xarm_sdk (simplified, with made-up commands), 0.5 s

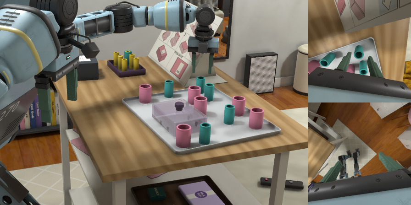R 360 -239 288, 0 0 -100, 0 -100 0, 110. L 499 650 95, 0 -1 -100, 99 15 0, 49. Base. Camera 805 -1110 698, -25 89 -38, 96 28 2
right.set_servo_cartesian([359.9, -239.2, 288.2, -180.0, -0.1, 0.0])
right.set_gripper_position(850)
left.set_servo_cartesian([499.5, 649.8, 94.7, -180.0, 0.4, 98.7])
left.set_gripper_position(378)
base.move(0.0, 0.0, 0.0)

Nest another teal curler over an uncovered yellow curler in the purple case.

right.set_servo_cartesian([359.9, -239.5, 288.2, -180.0, -0.1, 0.0])
left.set_servo_cartesian([498.6, 648.4, 77.2, -180.2, 0.3, 98.6])
